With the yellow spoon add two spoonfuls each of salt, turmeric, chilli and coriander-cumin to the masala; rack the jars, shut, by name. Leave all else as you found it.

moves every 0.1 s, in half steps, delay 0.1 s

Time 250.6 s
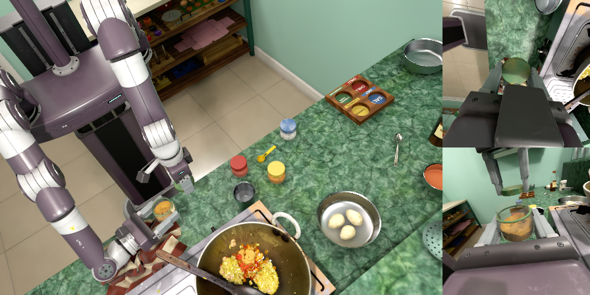C553 R425714363572500569569501428063e358663361 L435700372501600500559499419057e417588416

L441432445499450502500
L444456449499440502500
L462514466499436502500
L483568486500440500500
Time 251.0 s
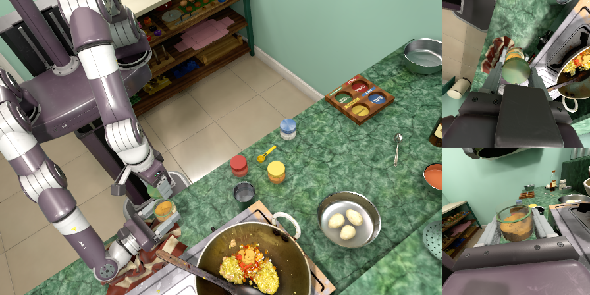C553 R426714363573500569569501427063e358663361 L424688362500600500583500444057e412586414

L495578497500456500500
L500558500497474501500
L501530503497488501500
L500508504498496499500
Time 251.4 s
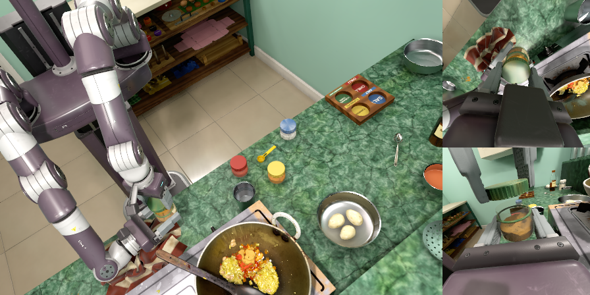C553 R426714363573500569569501427063e358663361 L422703359500600500597500476057e412596408

hold
hold
hold
hold
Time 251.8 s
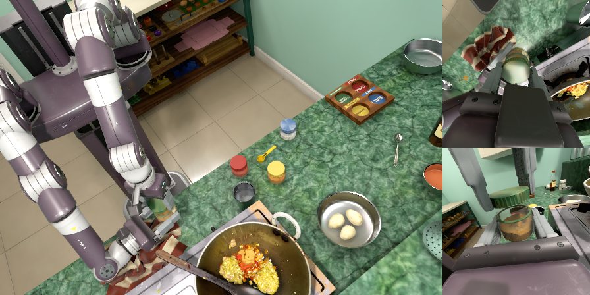C553 R425714363573500569569501427063e358663361 L422704360500600500597500477057e411596408

hold
L500506504
L502514505
L503516504
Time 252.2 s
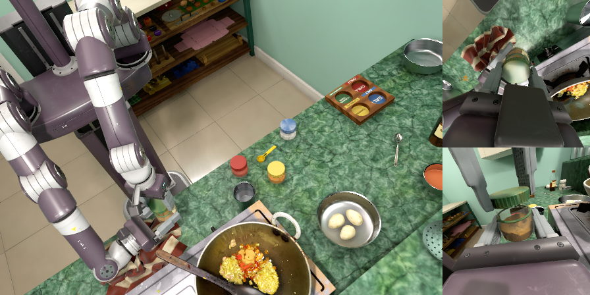C553 R426714363573500569569501427063e358663361 L422705360500600500597500477057e412597407

L501512503
L499508502
L498506504
L498502504500514500500
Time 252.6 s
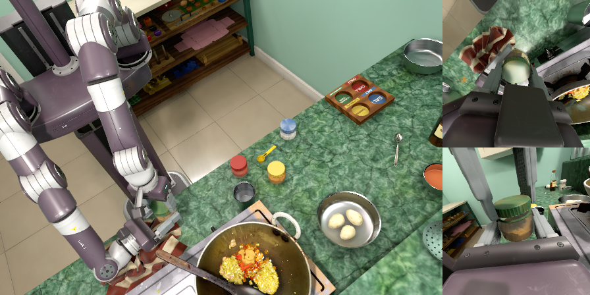C553 R425714363573500569569501428063e358663361 L422707360500600500597500477057e412598407

L498502504500534500500
L498502504500560500500
L500502504500582500500
L500502504500598500500
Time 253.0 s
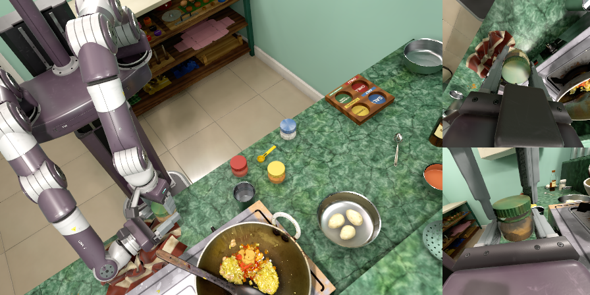C553 R425715363573500569569501427063e358663361 L422708360500600500589500453057e412598407

L498502504501608498500
L498502504501612498500
L498502504502614501500
L500502504502614501500
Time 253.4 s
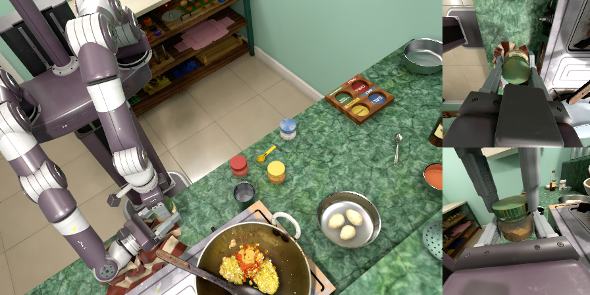C553 R425714363573500569569501427063e358663361 L422708360500600499519499402057e412598407

L500502504501612498500
L500502504501612498500
L498502504501614498500
L498502504501612498500
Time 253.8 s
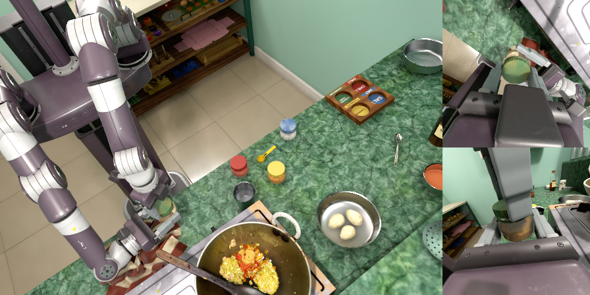C553 R426714363573499569569501427063e358663361 L422708360500600499448499415057e412598407

L498502504501612498500
L500502504501614498500
L500500504501614498500
L500500504501612498500
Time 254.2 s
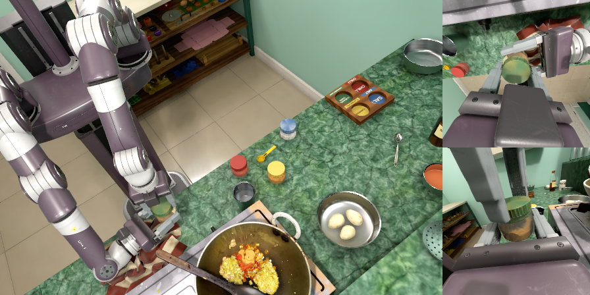C553 R426714363573500569569501427063e358663361 L422708360500600499400500494057e412599407

L498502504501612498500
L498502504501612498500
L498500504501612498500
L500500504501612498500
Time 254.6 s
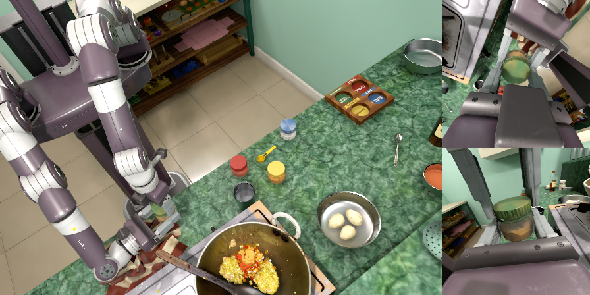C553 R425714363573500569569501427063e358663361 L422708360500600500430500571057e412599406

L500500504500610500500
L500500504500598500500
L498500504501586498500
L498500504500568500500
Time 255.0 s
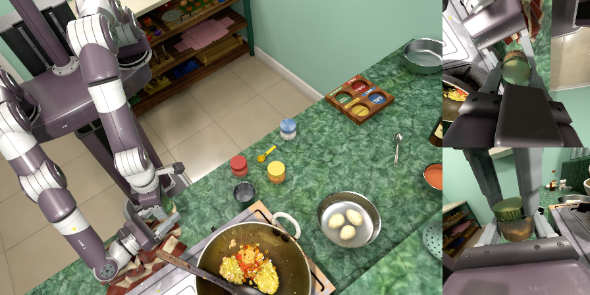C553 R426714363573500568568501427063e358663361 L423708360500600500499500600057e412599406

L498500504500550500500
L498498504500536500500
L498498504500528500500
L498498504500518500500
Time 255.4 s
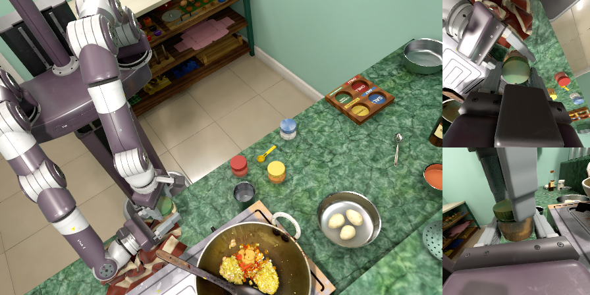C553 R426715363574500567567501426063e358662361 L423708360500600500531500595057e412599406

hold
hold
R499498502500500500490
hold
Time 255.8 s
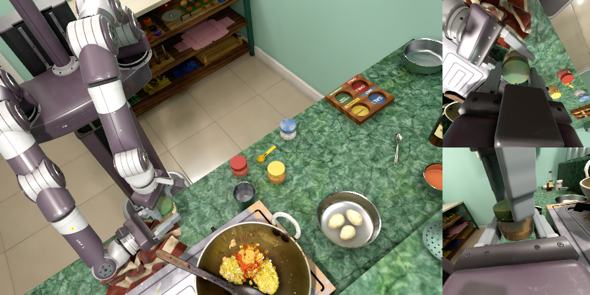C553 R426715363575500566566500425063e358661361 L423708360500600500535500594057e412599406

hold
hold
R500496504500496500523
hold
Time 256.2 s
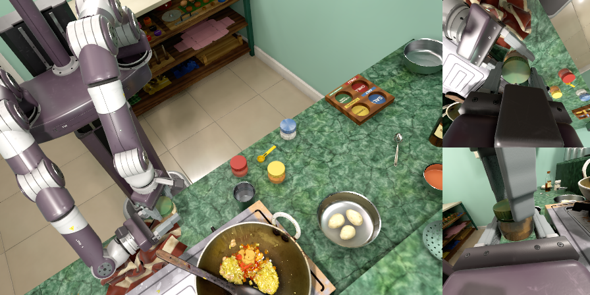C553 R426715363576500565565500424066e358661361 L423708360500600500536500593057e412599406

hold
hold
R492498498502496501500
R478498486502492501500
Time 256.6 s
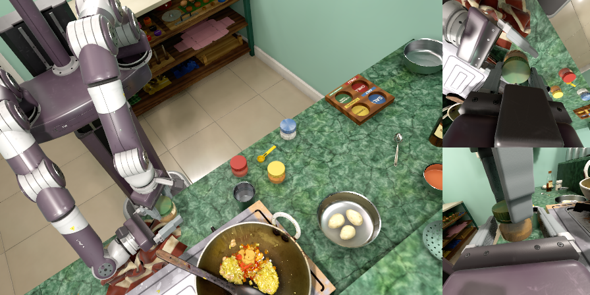C553 R426714363575500566566500425086e358662361 L422708360500600500537500593057e412599406

R459496471 L504500509500498500500
R441496457 L514504528500492500500
R427492454500502500500 L527508551498484499500
R419484470500506500500 L540514574500476500500
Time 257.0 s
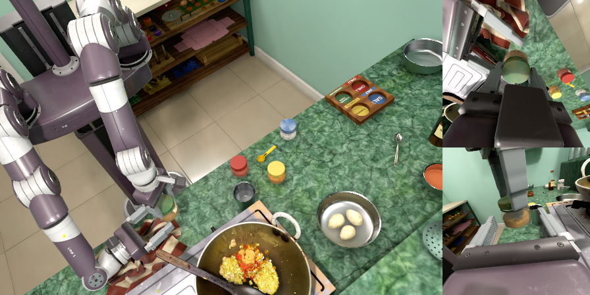C553 R416714355573500568568501427086e350664356 L425709364500600500533500594057e414597409

R413478485500510500500 L549518590500470500500
R412474495498512499500 L554518598500466500500
R410472502498510499500 L554518598501464498500
R410472503500510500500 L555518596503464499500
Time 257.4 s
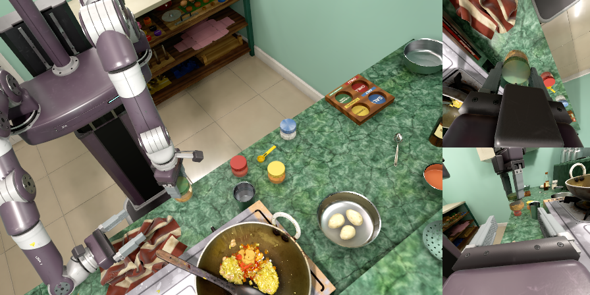C553 R396710351578500562562500422086e338653353 L435713383500600499511501599057e423594416

R410474502500512500500 L555520596503462499500
R415474502498510499500 L552520597501458498500
R423476504500508500500 L553518595501456498500
R445482504500506500500 L552518592500456500500
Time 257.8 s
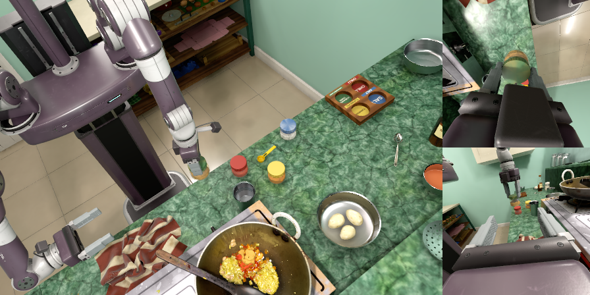C553 R377704350584500555555500416086e324644353 L446718404500600500480500598057e434595424

R469488503 L547516582500460500500
R486494504500500500500 L536512563501468498500
R496498503 L524508540503480499500
R499498502 L508504518503490499500
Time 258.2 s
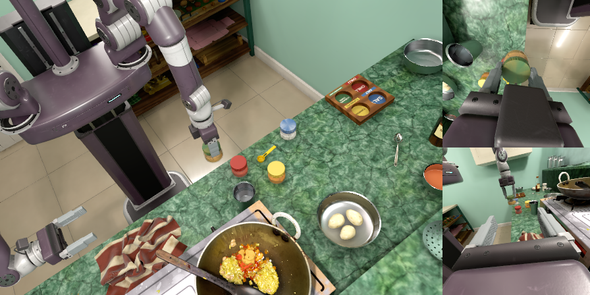C553 R371703350585500552552500415086e321643353 L455721419500600499455500589057e442596432

L502500505
hold
hold
B500502500
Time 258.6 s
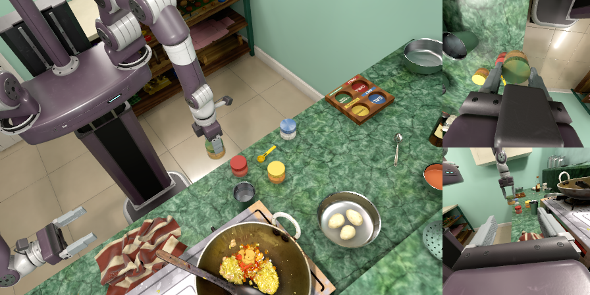C553 R371703350585500553553500415086e321643353 L456722420500600501452500588057e442596432

B501508500
B502518500
B503529500
B504539500
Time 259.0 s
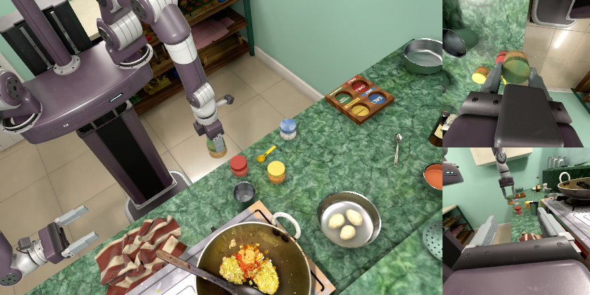C553 R375703352585500553553500415086e328643356 L459721422501600501452500588057e449597435

B505548500
B505555499
B505560499
B506564500
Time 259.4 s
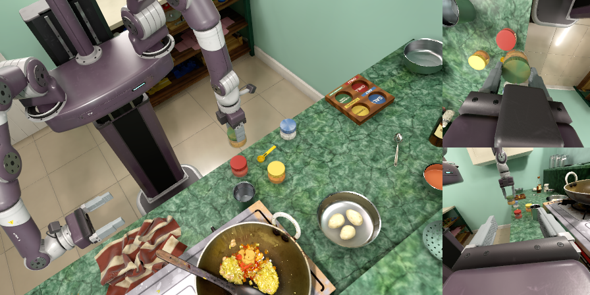C553 R395703363585500553553500415086e348643368 L480722433500600501452500588057e469597446

B507566500
B507565500
B506563500
B505559499
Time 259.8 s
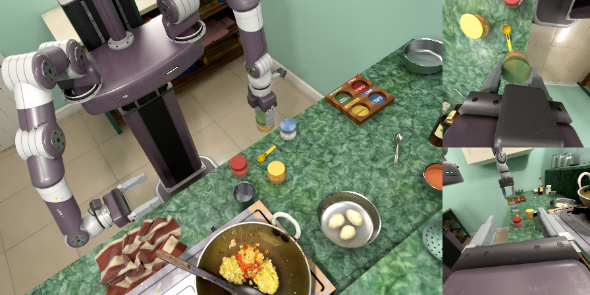C553 R421703377585500553553500415086e373643381 L505722447500600500453500588057e495597460

B505554499
B505546500
B504538500
L495496497 B503528500
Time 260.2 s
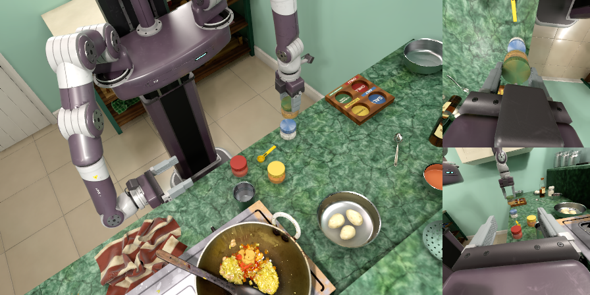C553 R441702388585501552552500415086e392643391 L526722458500600500453500588057e513596470

B501518500
hold
hold
hold
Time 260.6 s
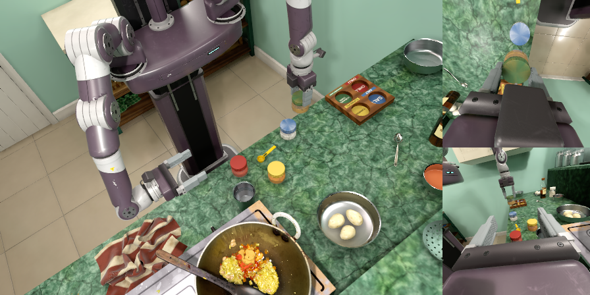C553 R447702391585500552552500415086e396643394 L531722461500600500453500588057e517596472

hold
hold
hold
hold
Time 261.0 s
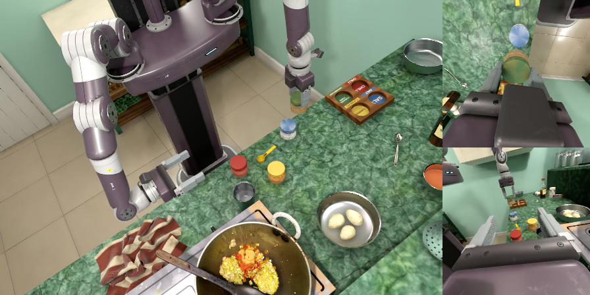C553 R446703390585500552552500415086e396643393 L530722460500600501453500588057e517596472

hold
hold
hold
hold
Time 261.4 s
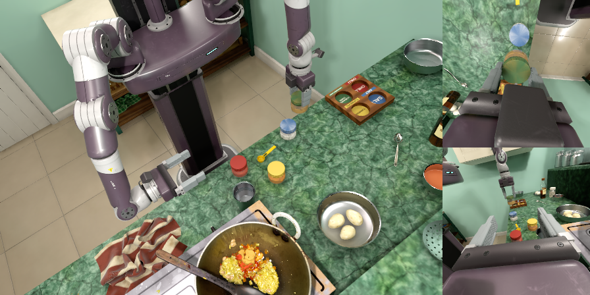C553 R446703391585500552552500415086e396643394 L530722461500600500453500588057e517596472

hold
L518504512500480500500
L540512522499456502500
L562518532497434501500
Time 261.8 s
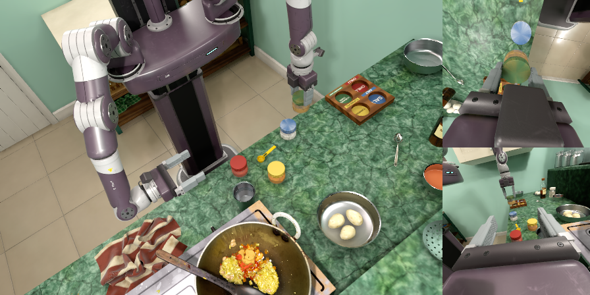C553 R446703391585500552552500415086e396643394 L534723463499600500439499579057e520598474

L579522538498418499500
L588524543501410498500
L590526544501410498500
L588524543501414498500
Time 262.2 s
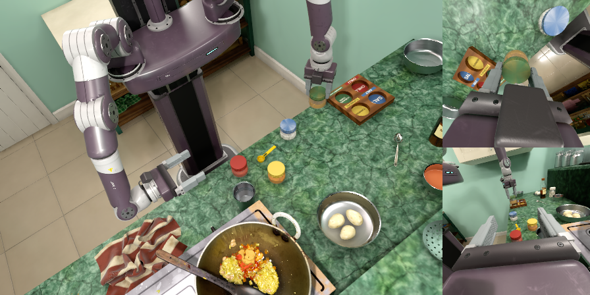C553 R446703391585500552552500415086e396643394 L553729471499600500403499526057e532605482

L580522541501420498500
L562518532501440498500
L540510522501460498500
L521502511501480498500
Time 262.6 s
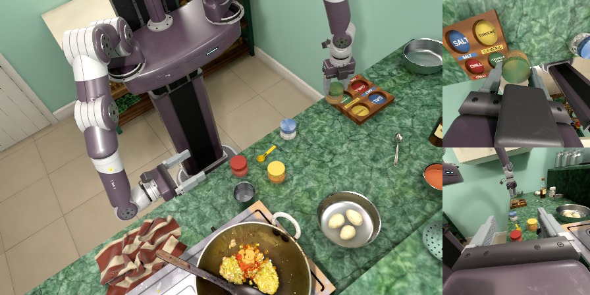C553 R446703391585500552552500415086e396643394 L567733478499600500402499479057e539612488

hold
hold
L497498501498500499500
hold
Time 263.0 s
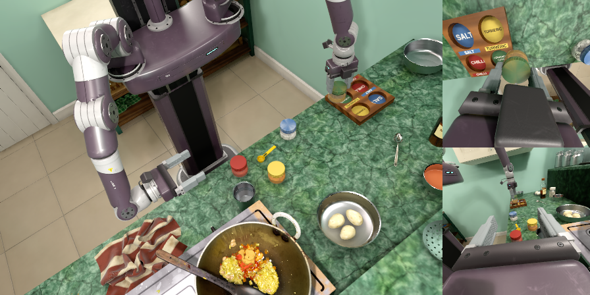C553 R446703391585500552552500415086e396643394 L567733479500600500403500477057e539612489

L499498502500500500500
hold
hold
L517506518
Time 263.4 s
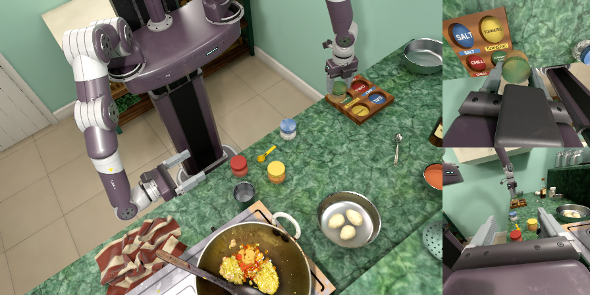C553 R446703391585500552552500415086e396643394 L568733479500600500403500477057e539612489

L536518538
L545532547
L545542547
L527540530
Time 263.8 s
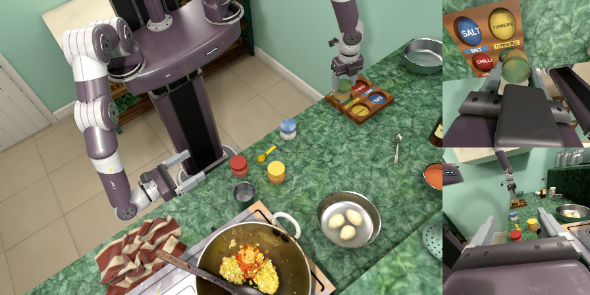C553 R446703391585500552552500415086e396643394 L575739487499600500403499477057e543618493

L508530511
L499522502
L497516501
L498508499
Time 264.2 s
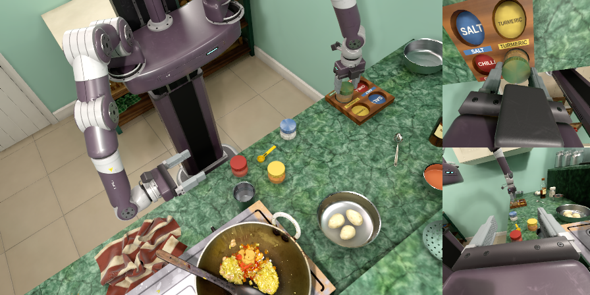C553 R446703391585500552552500415086e396643394 L577746489500600500403500477057e546626496

hold
L499498502
hold
hold
L497506501
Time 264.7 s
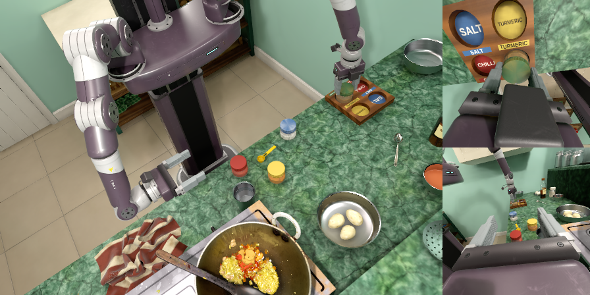C553 R446703391585500552552500415086e396643394 L578747489500600500403500477057e546627496

L497514501500498500512
hold
L499502502
hold
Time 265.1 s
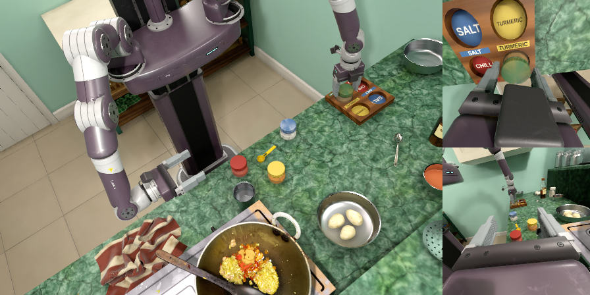C553 R446703391585500552552500415086e396643394 L577749489500600500403500476069e546629496

hold
hold
L496472500
L487450495499498497500
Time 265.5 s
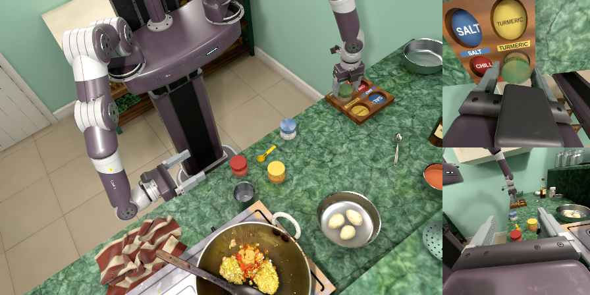C553 R446703391585500552552500415086e396643394 L577747489500600500403500476069e546627496

L453458474498486495500
L417476455496474491500
L400486446494472490500
L398490445491472491513e449474452
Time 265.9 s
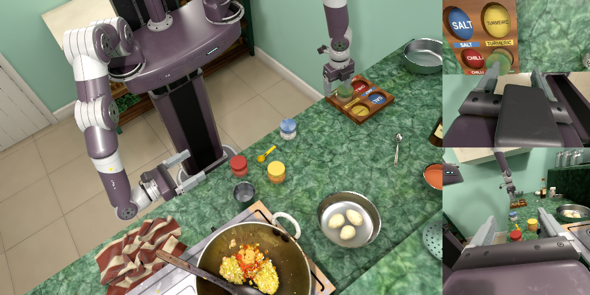C553 R446703391585500552552500415086e396643394 L563740480507600498408506461069e539616488

L409492450490476493500
L418494458489482494500
L430496462490486497500
L448498470492492498500
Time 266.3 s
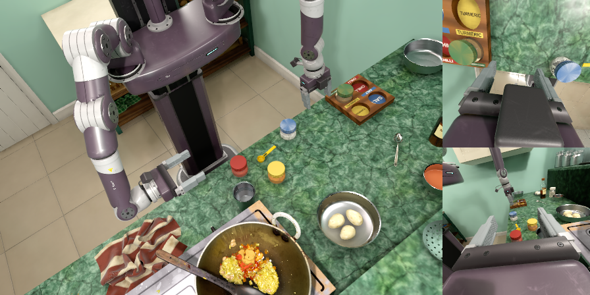C553 R446703391585500552552500415086e396643394 L547739471513599493415507449082e530613482

L465498481494494499500
L472498485496496500500
L475498487496498500500
L474498488496498500500
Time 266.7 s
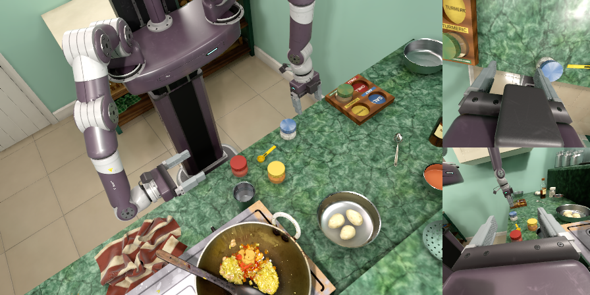C553 R446703391585500552552500415086e396643394 L538739466514598490417506445082e524613476

L474498488496496500500
L473498487496496498500
L467496482494496499500
L439494465488494501500
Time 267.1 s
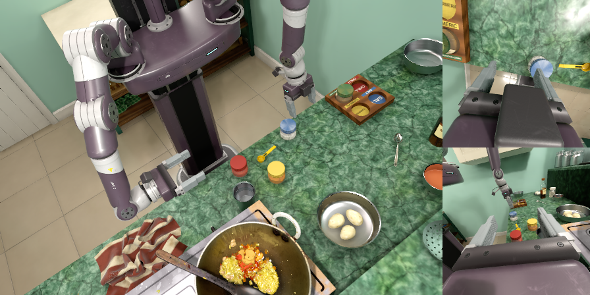C553 R446703391585500552552500415086e396643394 L533739463516598488419506442082e521612473

L420496454484492500500
L437510466488496501500
L466522484492498502500
L488516496
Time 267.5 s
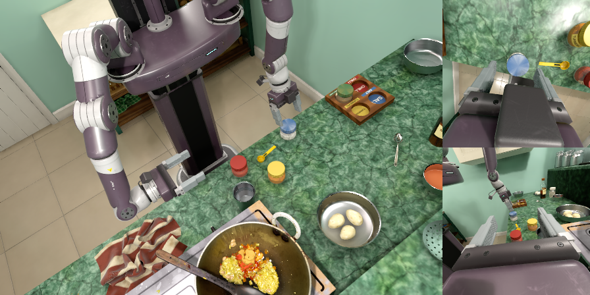C553 R446703391585500552552500415086e396643394 L520740455517597481421501439082e512614466

L499506502
hold
hold
hold
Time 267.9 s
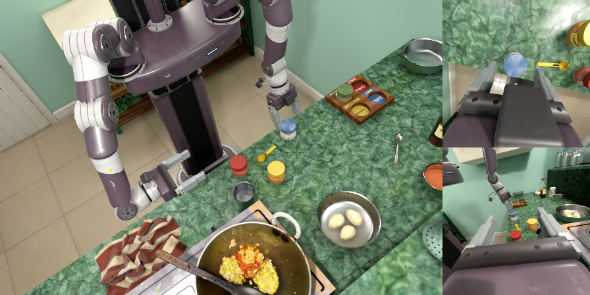C553 R446703391585500552552500415086e396643394 L519742455516597479421500438082e511616465

L500518500
L503536499
L504540500
L502536501
